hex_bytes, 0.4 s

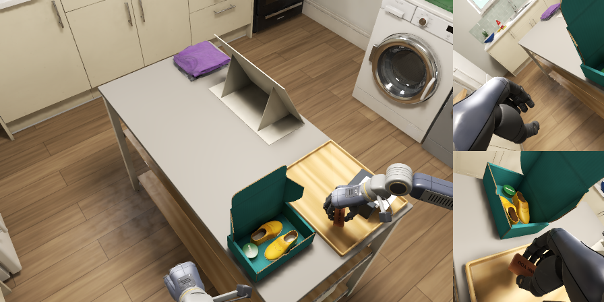R 342 1025 606, 0 100 0, -98 0 21, 27, tips 15 22 125, 21 64 126, 4 64 125, -13 63 122, -28 59 109. L -92 919 350, -7 99 16, 41 17 -90, 24, tips 15 -27 124, 21 -67 126, 4 -66 125, -12 -67 122, -27 -69 109. Base. Camera 1111, 0 76 65, 100 0 0

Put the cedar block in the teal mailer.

AB1A3164D80280069BE0F800800800800800800800800800800800800800800800800800800800800800BF1800800800800800800800800800800800800800800800800800800
